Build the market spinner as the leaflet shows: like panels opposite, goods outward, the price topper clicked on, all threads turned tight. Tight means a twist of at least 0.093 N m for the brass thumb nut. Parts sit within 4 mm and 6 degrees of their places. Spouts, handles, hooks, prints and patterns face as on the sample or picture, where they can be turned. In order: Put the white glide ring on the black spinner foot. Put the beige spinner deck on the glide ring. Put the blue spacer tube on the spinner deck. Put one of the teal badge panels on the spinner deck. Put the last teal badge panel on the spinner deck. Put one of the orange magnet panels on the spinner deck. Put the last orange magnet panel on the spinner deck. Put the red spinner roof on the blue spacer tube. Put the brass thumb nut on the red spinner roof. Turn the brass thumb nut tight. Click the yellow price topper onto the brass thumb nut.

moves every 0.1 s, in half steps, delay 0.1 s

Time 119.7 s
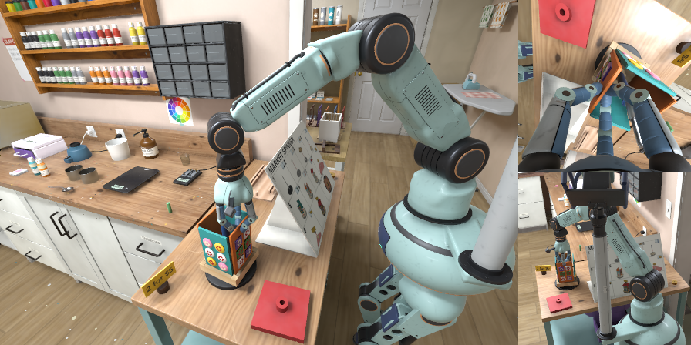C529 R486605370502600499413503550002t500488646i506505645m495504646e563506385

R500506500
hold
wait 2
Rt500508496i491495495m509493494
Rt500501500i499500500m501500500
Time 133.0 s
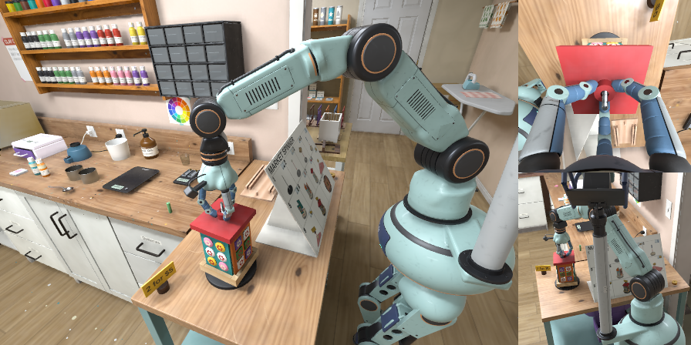C529 R476598376500600500450500587024t500480646i517510646m483510646e559510387

hold
R501494498m519490489
hold
hold
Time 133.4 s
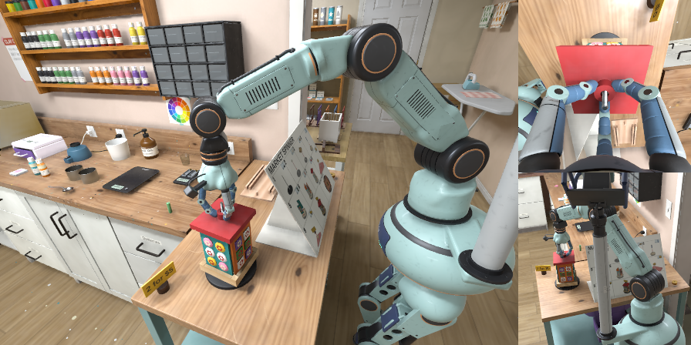C529 R476598376500600500450500587024t500480646i517510646m483510646e559510387

hold
R500498500499502502500
R500498500500506504500
R503496499501508507500
R503496499505494504500
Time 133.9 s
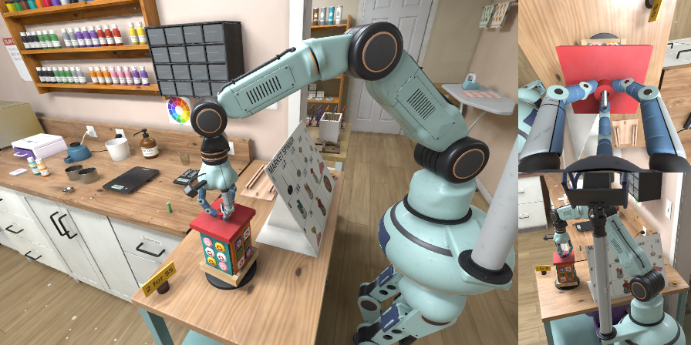C529 R476598376499600500452500588024t500480646i517510646m483510646e560509388

R501498498505476498500
R499500497505480494500
R499500497503496493500
R499500497501514494500
